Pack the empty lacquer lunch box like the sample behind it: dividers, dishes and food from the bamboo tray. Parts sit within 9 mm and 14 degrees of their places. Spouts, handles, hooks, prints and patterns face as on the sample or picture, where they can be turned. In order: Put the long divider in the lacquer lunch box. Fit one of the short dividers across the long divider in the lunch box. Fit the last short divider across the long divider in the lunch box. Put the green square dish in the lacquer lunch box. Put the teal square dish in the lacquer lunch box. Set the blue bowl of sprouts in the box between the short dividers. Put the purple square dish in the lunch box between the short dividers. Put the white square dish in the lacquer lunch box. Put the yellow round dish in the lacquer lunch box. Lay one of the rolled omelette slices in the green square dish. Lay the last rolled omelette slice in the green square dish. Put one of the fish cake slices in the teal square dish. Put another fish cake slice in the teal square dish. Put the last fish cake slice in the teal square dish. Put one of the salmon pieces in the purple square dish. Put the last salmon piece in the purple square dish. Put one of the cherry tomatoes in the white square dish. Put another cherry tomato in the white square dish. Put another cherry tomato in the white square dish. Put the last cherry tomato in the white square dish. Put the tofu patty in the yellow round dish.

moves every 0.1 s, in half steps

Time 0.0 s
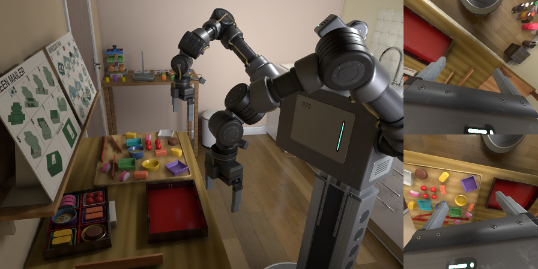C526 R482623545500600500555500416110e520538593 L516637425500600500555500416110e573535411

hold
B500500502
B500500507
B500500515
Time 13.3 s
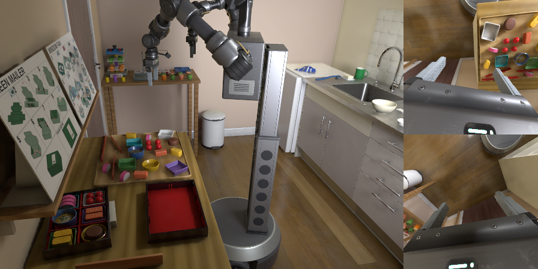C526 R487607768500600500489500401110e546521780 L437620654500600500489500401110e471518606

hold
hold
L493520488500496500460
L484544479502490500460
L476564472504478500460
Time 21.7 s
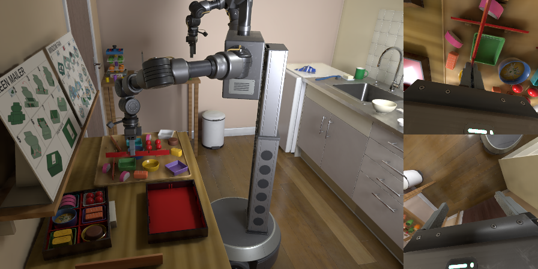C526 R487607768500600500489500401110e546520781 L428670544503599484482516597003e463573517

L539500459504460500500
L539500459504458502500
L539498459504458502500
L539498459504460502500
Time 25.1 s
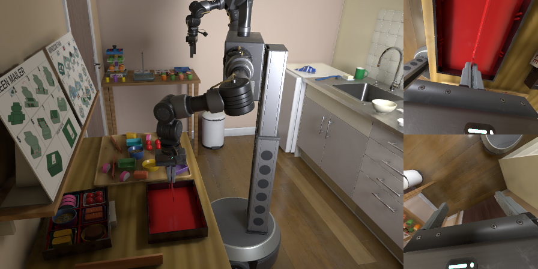C526 R487606768500600500489500401110e547521780 L474669493500600500401500484003e529580480

hold
hold
L504506476
L509512451502500502500
L515518425504498502500
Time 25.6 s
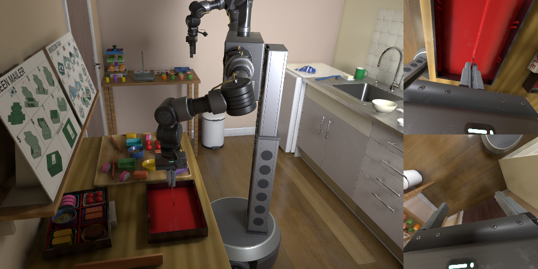C526 R487607768500600500489500401110e547521780 L475670489500600501401500484003e530580480

L518520417504498502500
L516522421504498502500
L511524435502498502500
L507524459
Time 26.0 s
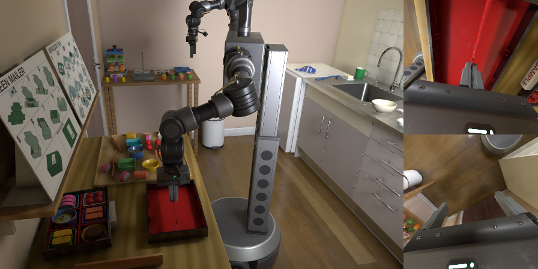C526 R487606767500600500489500401110e547521780 L478676472499600504402500483003e532580480

L505524480500498500500
L503516488
L503510490500500500500
L502510494496500500500
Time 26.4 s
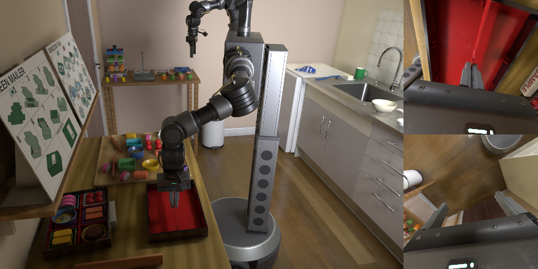C526 R487606768500600500489500401110e547521780 L478679470499600504402500482003e531580480

L500514500492500499500
L500516502
L498514502
L496508500498500500500
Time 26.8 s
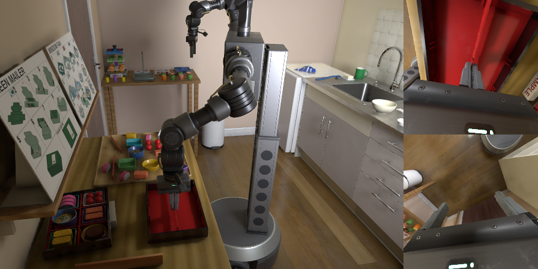C526 R487606768500600500489500401110e547521780 L478682470500600501402500482003e529580480

L496504500
L500502500
L502504502
L502506502
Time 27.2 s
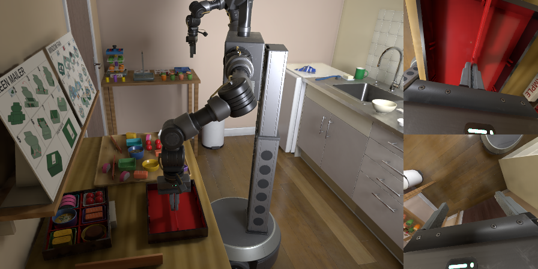C526 R487606768500600500489500401110e547521780 L479683470500600500402500482003e529580480

L498504500
L498502500
hold
hold
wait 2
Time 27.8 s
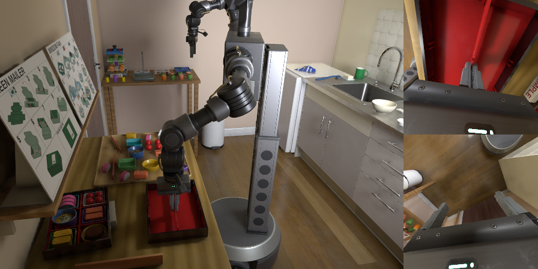C526 R487606768500600500489500401110e547521780 L478683470500600500402500482003e529580480

hold
L498500500
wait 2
L498508500
L498518500
L498522500
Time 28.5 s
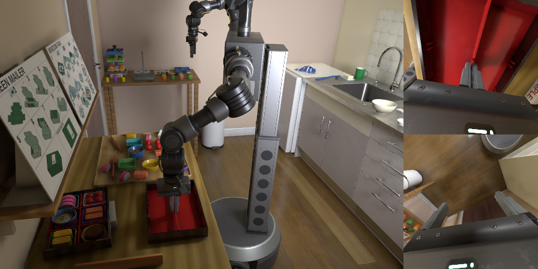C526 R487606768500600500489500401110e547521780 L478685470500600500402500482003e528580481

L498518498
L498510498
hold
hold
L498502500500500500512
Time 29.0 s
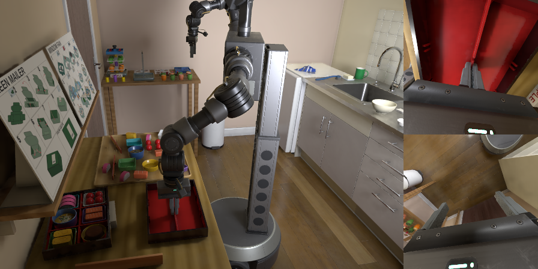C526 R487606768500600500489500401110e547521780 L478687470500600500402500482003e526581481

hold
hold
hold
hold
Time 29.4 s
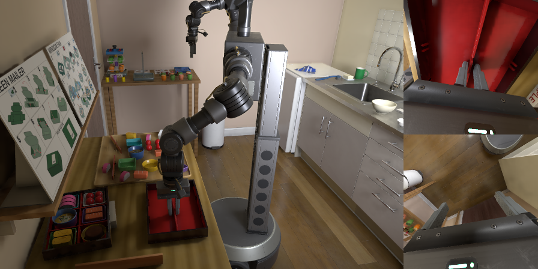C526 R487606768500600500489500401110e547521780 L478687470500600500402500482015e526581481

hold
hold
hold
hold
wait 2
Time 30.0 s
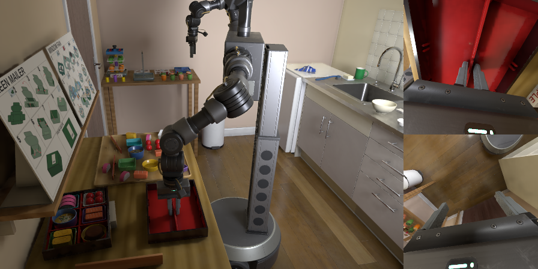C526 R487606768500600500489500401110e547521780 L478687470500600500402500482015e526581481

hold
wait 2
L500476502
L497454508
L480440533
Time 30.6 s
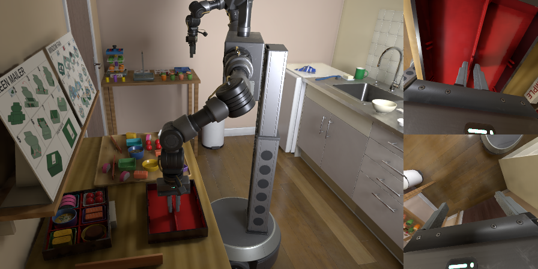C526 R487606767500600500489500401110e547521780 L478683471500600500402500482015e529580480

L462444563
L446458586498498500500
L439474595498494502500
L435488599500492504500
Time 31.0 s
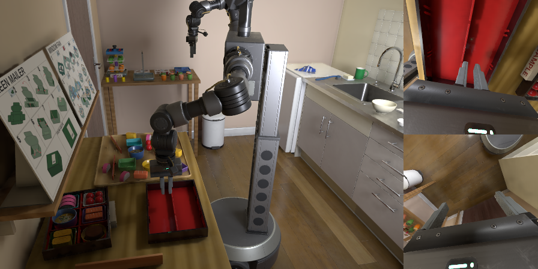C526 R487606768500600500489500401110e547521780 L469674486499600499402499480015e524579481

L439494597500492504500
L441496598500492504500
L441498598500492504500
L439498599500492502500e414498528
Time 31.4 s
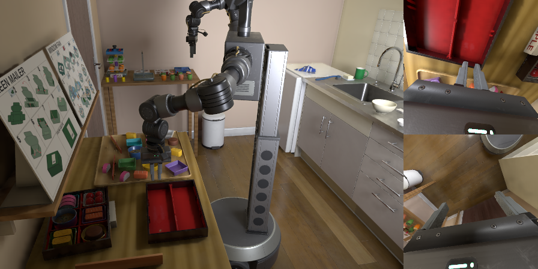C526 R487606768500600500489500401110e547521780 L457673506496600499403496475015e510580484

L437498599500490502500e406496535
L437498599498490504500
L439498599498490504500
L439498599500492504500
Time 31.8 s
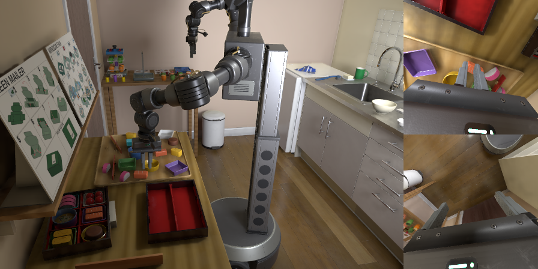C526 R487606768500600500489500401110e547521780 L444673526494600497405493468015e491580493

L439500597500492504500
L441502596498492504500
L439502599498492504500e417502570
L439502599498492504500e419502578
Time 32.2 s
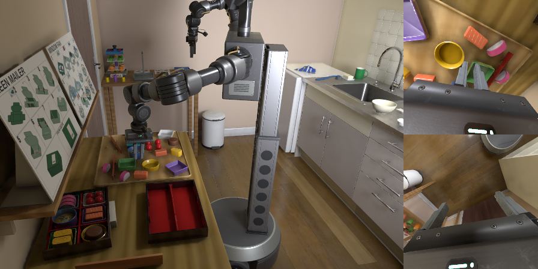C526 R487606768500600500489500401110e547521780 L432673545492600496408491463015e474581506

L439502599498490504500e422500584
L439506599498490504500
L441508596498492504500
L439504599500492504500
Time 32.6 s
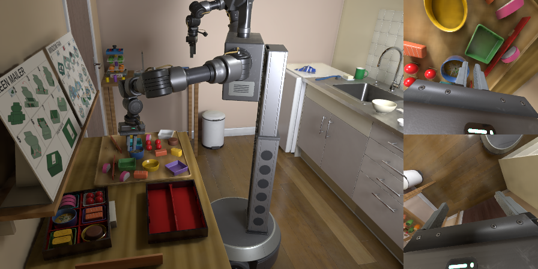C526 R487607768500600500489500401110e547521780 L421674563490599495410488458015e459582524

L441508596498492504500
L439508597498492504500
L441510596498492504500
L446510588498494504500
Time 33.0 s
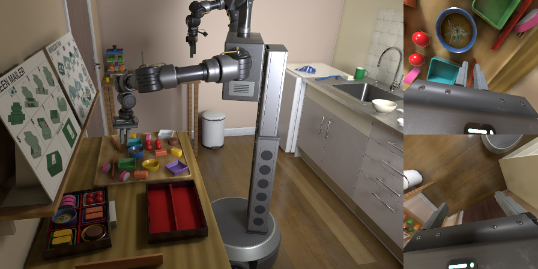C526 R487606768500600500489500401110e547521780 L409675583488599493413486453015e449585545

L451508580498496502500
L462504559500498502500
L475504538
L487502517
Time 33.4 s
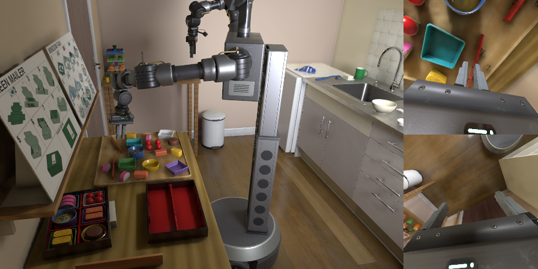C526 R487607768500600500489500401110e547521780 L400677598487599492415485450015e446587561

hold
hold
L502500500
hold
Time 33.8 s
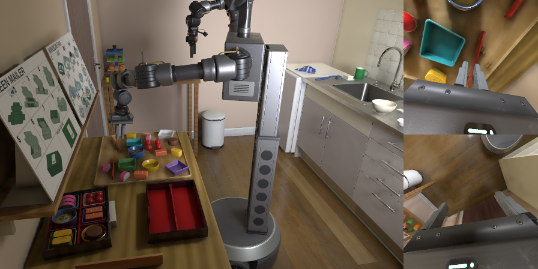C526 R487606768500600500489500401110e547521780 L399677599487599492415485450015e446587562

hold
hold
hold
L485506491
L475514484
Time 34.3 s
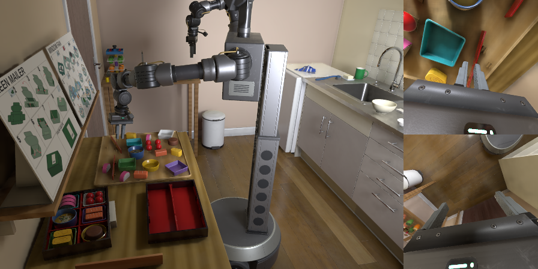C526 R487606768500600500489500401110e547521780 L399677599486599492415484450015e445587562

L475528486
L485538493e501518516
L494538496e501518516
L498528498
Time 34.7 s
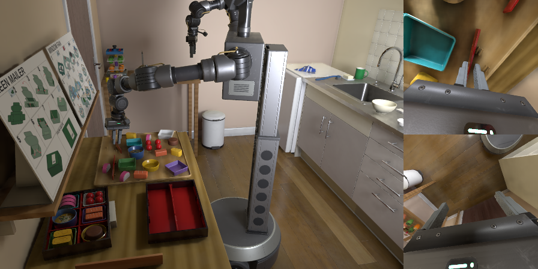C526 R487606768500600500489500401110e547521780 L395684597487599492415485450015e446591566

L502520500
L500512498
L500506498
hold
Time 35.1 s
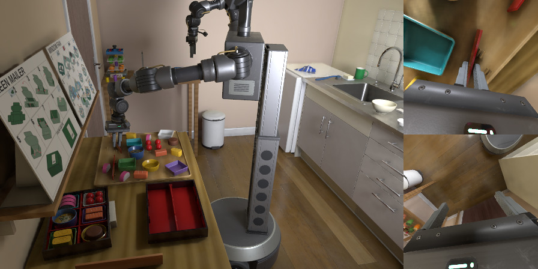C526 R487606768500600500489500401110e547521780 L395687596487599492415485450015e446593566

hold
hold
L500500500500500500485
hold
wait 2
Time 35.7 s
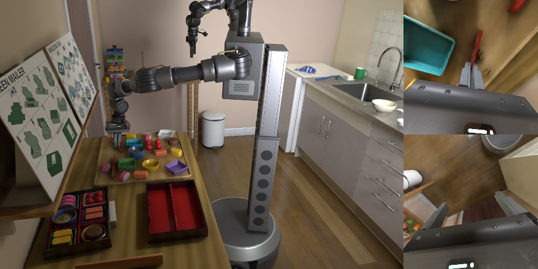C526 R487606768500600500489500401110e547521780 L395687596487599492415485450005e446593566

hold
hold
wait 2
L500476498
L504452494
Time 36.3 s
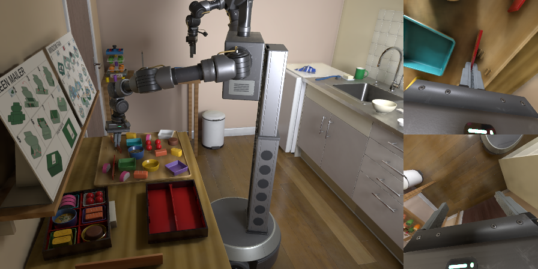C526 R487606768500600500489500401110e547521780 L395686596487599492415485450003e446592566

L518432469500498500500
L536434441500496500500
L548448414500488498500e521458396
L555470404502482496500e525462400
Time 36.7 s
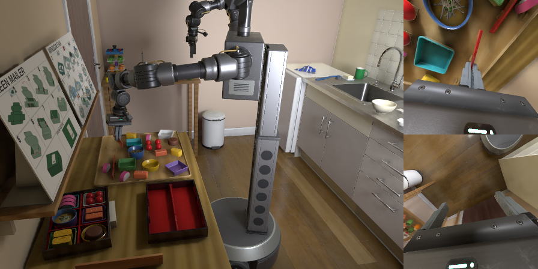C526 R487606768500600500489500401110e547521780 L401674586486599492416484448003e448584550

L559486400502474496500e535474399
L561494399502470496500e539486403
L561494397504468496500e549488400
L561498399504470496500e548482410
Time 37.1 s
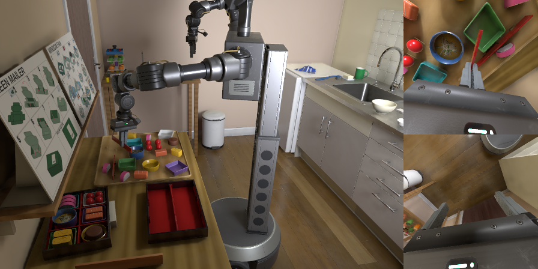C526 R487606768500600500489500401110e547521780 L412672566490599491428487432003e455579530

L561498399504470496500e552480414
L561498399502470498500
L561498399502470498500
L559498400504470498500
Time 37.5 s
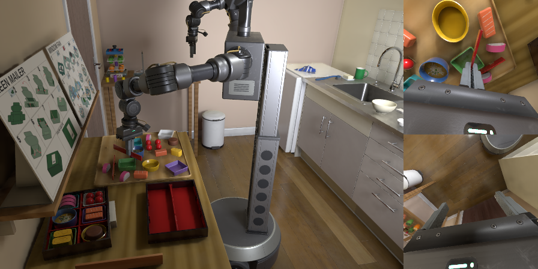C526 R487606768500600500489500401110e547521780 L425671545494599492444490418003e467577513

L559500400504468498500
L559500400504468498500
L559500400504468498500
L559500402504470498500
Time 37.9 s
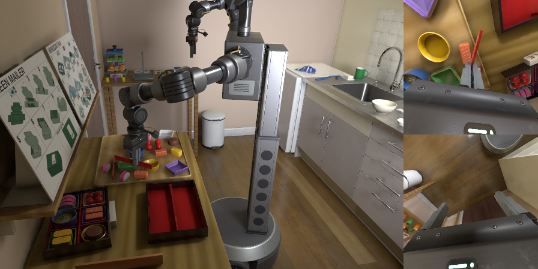C526 R487606768500600500489500401110e547521780 L435671528497600493460493408003e483578498

L561502401502470498500
L559502402502470498500
L559502402504470498500
L559502400504468500500
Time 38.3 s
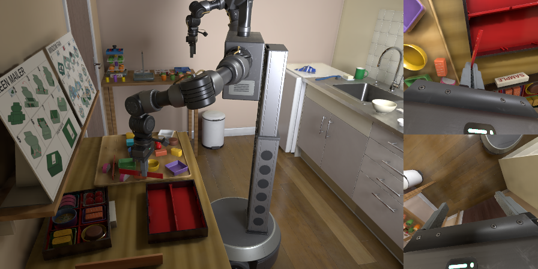C526 R487606768500600500489500401110e547521780 L448671505500600496484496401003e500579488

L557504402504468500500
L557504402502470500500
L557504402502470500500
L557504404502472502500
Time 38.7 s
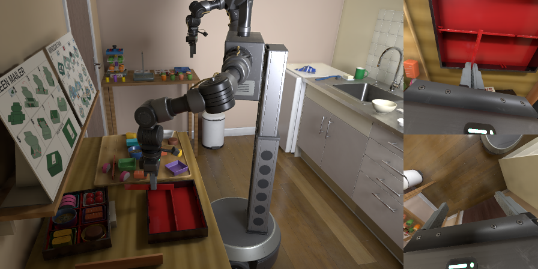C526 R487606768500600500489500401110e547521780 L458672487500600498503498400003e515579483

L554504408502478502500
L548504418502484500500
L536502439
L523502460
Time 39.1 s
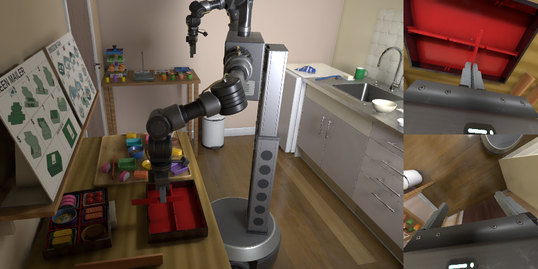C526 R487606767500600500489500401110e547521780 L469673468500600500517500402003e523579481

L511500479
hold
hold
hold
hold
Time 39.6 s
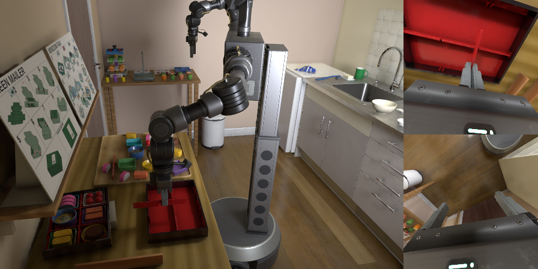C526 R487606768500600500489500401110e547521780 L471673465500600500517500401003e524579481

L500500500
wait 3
L522502498500498504500
L544506499498498506500e560504496
L560510498499498508500e582506496
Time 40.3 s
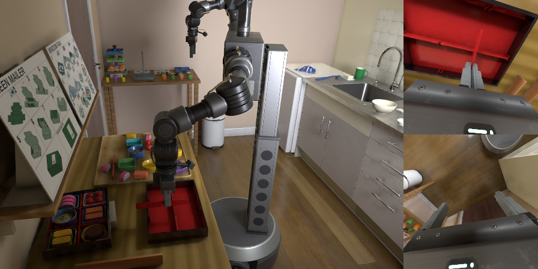C526 R487607768500600500489500401110e547521780 L475674465499600499518500402003e529579480

L556514498499500510500
L540518497
L522522498500500504500
L510516499
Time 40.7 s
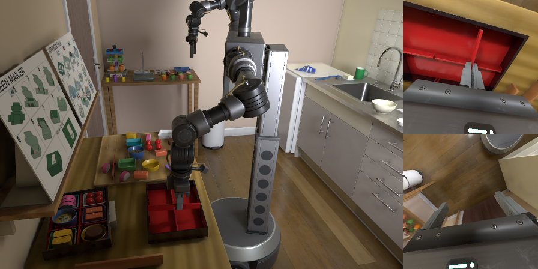C526 R488606768500600500489500401110e547521780 L483677465494600499518500402003e540580480

L510510501500500498500
L506510502502500494500
L502512500501500490500
L500514500501500490500
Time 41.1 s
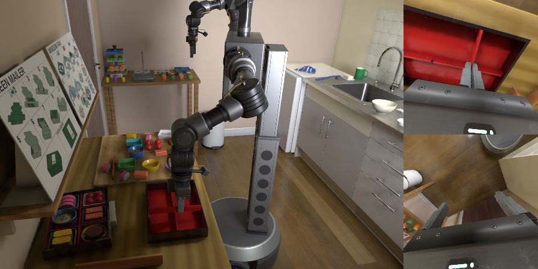C526 R487606768500600500489500401110e547521780 L484679465496600500518500402003e537580480

L498514500
L498510498500500498500
L500504496
L502502500
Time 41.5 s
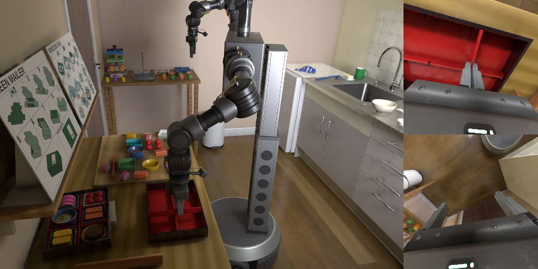C526 R487606768500600500489500401110e547521780 L484682464500600500518500402003e534580480

L500502506
L498504504
L500506500
L500504498
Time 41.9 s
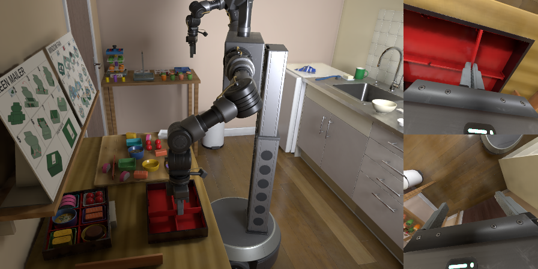C526 R487606768500600500489500401110e547521780 L484683465500600500518500402003e534580480

hold
hold
hold
L502506502
L504510502
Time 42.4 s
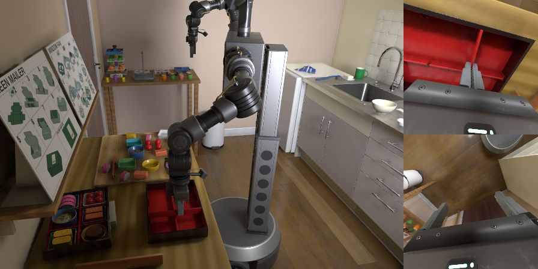C526 R487606768500600500489500401110e547521780 L484683465500600500518500402003e534580480

L502508498
L500504496
L496502498
L496502500
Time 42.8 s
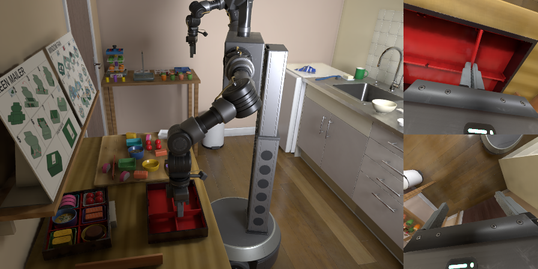C526 R487606768500600500489500401110e547521780 L484684464500600500518500402003e532581480

L498502504
L500502506
L502504502
L502506500
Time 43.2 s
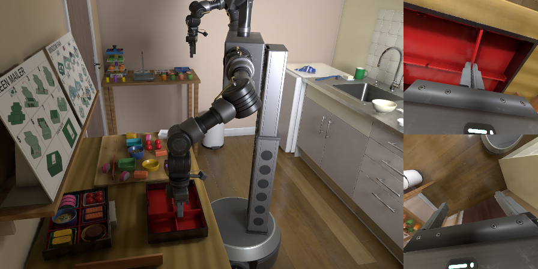C526 R487606767500600500489500401110e547521780 L484685465500600499518499402003e532581480

L502506498
hold
L500500500
hold
hold
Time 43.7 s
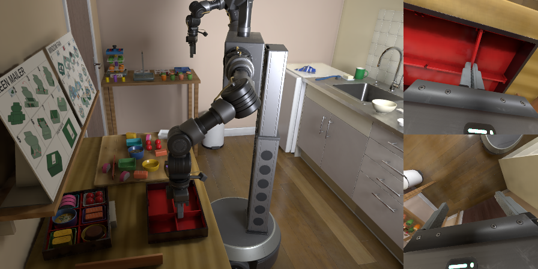C526 R487606768500600500489500401110e547521780 L484686465500600500518500402003e532581480

L500504500
L500508500
hold
L500502500
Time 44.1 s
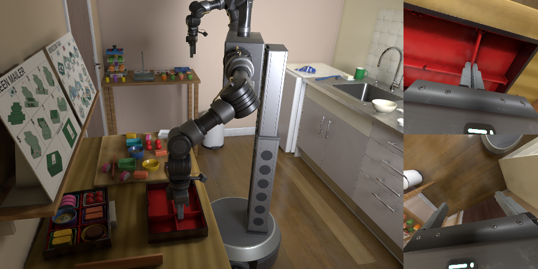C526 R487606768500600500489500401110e547521780 L484687465500600500518500402003e531581480

hold
hold
L500500500500500500512
hold
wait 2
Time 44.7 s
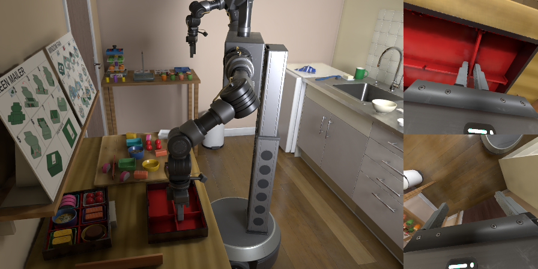C526 R487606768500600500489500401110e547521780 L484687465500600500518500402015e531581480

hold
hold
L498474504
L493450511
L474438534500504500500
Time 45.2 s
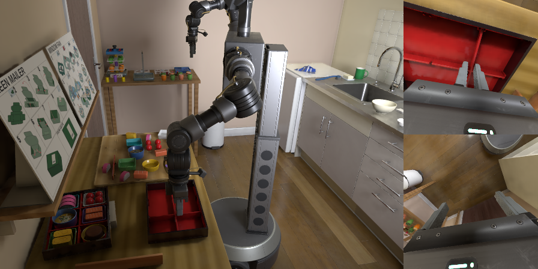C526 R487606768500600500489500401110e547521780 L483681466499600500518500402015e534580480

L456442559500508498500
L437458579500520498500
L432478585500532498496
L432492585500538500500
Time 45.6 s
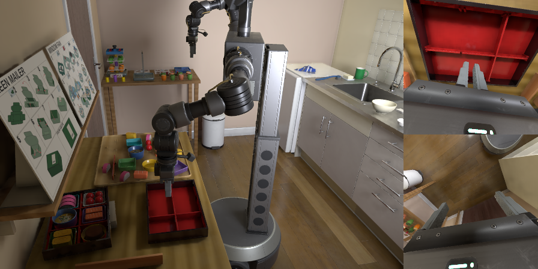C526 R487606768500600500489500401110e547521780 L471673482500600499502499400011e528580481

L434496583500540500500
L438496583498542500500
L436496583498542500500e421496518
L434498585500542500500e419494522
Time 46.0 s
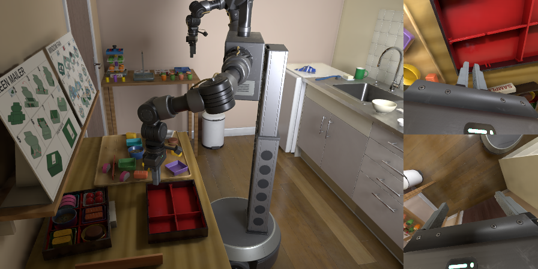C526 R487606768500600500489500401110e547521780 L458673498500600498473498404011e513580483

L434498583500540500500e420494528
L436498583500540500500e420498532
L436498581498540502500e418496536
L436500583498542502500e415494540
